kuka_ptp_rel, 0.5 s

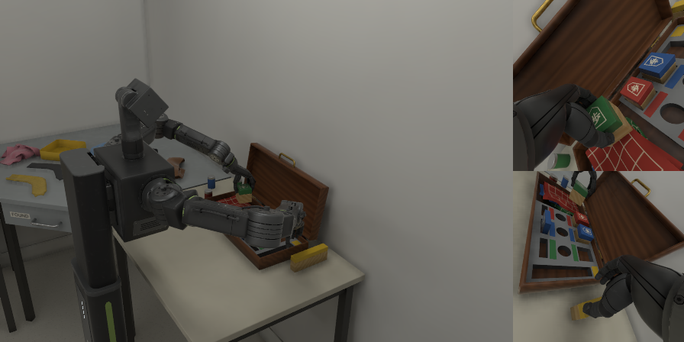R joints 104 67 -122 111 90 -31 -2, 498 -235 117, 2 2 -100, 71 71 3, 44, tips 12 11 105, 17 68 105, 3 68 105, -11 68 102, -23 70 92. L joints 94 49 -107 108 56 -51 58, 554 155 127, 0 0 -100, -96 28 0, 49, tips 13 -10 105, 18 -71 105, 3 -72 105, -10 -72 102, -23 -67 92. Torso joints 713. Base. Camera -394 -1358 1048, 50 75 -42, 84 -55 2

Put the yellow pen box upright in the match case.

R: PTP_REL {A1 -4.00, A2 -2.43, A3 3.91, A4 -7.36, A5 15.49, A6 -2.46, A7 -22.01}
R: GRIP(44.2)
L: PTP_REL {A1 -1.49, A2 -7.95, A3 2.00, A4 -1.80, A5 -2.82, A6 -5.52, A7 8.49}
L: GRIP(34.0)
L: SET_thumb({thumb_x 1.4, thumb_y 0.0, thumb_z 0.0})
L: SET_ring({ring_x -1.3, ring_y -1.0, ring_z 0.0})
